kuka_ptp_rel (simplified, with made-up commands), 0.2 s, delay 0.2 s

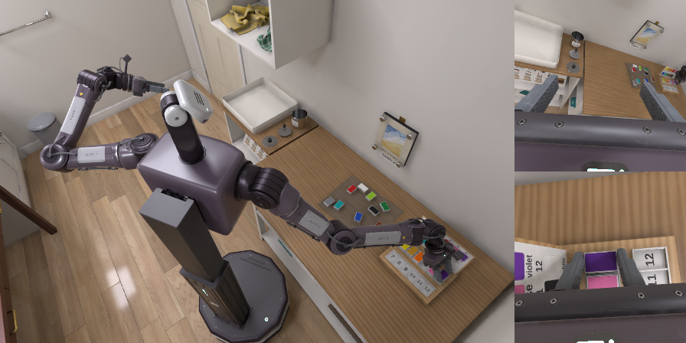R joints 3 44 36 43 3 -67 -106, 230 -832 55, -29 -48 -83, -86 52 0, 44. L joints 87 121 -56 121 -53 54 -78, 372 366 543, 57 -66 -48, -56 -75 36, 110. Torso joints 809. Base. Camera -377 -484 1260, 53 34 -78, 41 -90 -11

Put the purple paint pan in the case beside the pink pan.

R: PTP_REL {A1 0.74, A2 0.16, A3 -0.74, A4 -1.51, A5 0.07, A6 0.83, A7 0.28}
R: GRIP(54.0)
